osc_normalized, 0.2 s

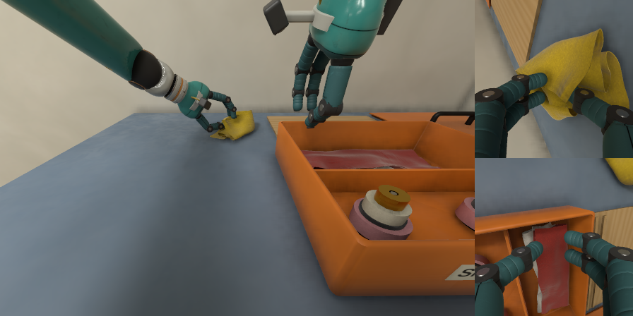R 472 -111 131, 38 -1 -92, 92 0 38, 23, tips 0 -21 145, 12 19 146, -12 19 146. L 699 29 45, 44 -69 -57, -29 49 -82, 17, tips 0 18 145, 12 -15 147, -12 -17 146. Base. Head 0 30. Camera 199 0 202, 87 0 -50, 0 -100 0

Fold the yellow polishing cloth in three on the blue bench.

[0.000, 0.000, 0.000, 0.000, 0.000, 0.000, 0.64, 0.000, 0.000, 0.000, 0.000, 0.000, 0.000, 0.000, 0.000, 0.000, 0.000, 0.003, -0.007, 0.000, 0.000, 0.000, 0.85, 0.000, -0.014, 0.000, 0.000, 0.017, 0.000, 0.000, 0.013, 0.000, 0.000, 0.000, 0.000, 0.000, 0.000]
